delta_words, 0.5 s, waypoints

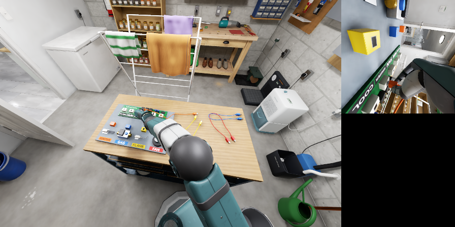R -181 616 504, 14 56 82, -98 -6 21, 0, tips 12 36 123, 16 56 125, 7 45 63. Base. Head 58 52. Camera 684, 0 79 62, 100 0 0

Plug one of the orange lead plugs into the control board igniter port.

R right 3 down 20 tipnear 1t508534483i507466480m500500499 B500500500 E499500
